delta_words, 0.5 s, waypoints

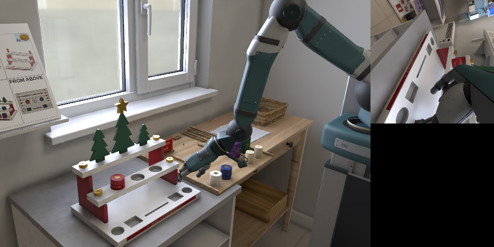R 33 541 947, -26 85 46, -87 0 -49, 38, tips 15 11 124, 15 83 125, 6 43 74. Base. Camera 1439, 1 35 94, 100 -3 0

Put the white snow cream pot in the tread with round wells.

R right 0 tipaway 0 close 1t500500500i500500500m500500500 B378500499
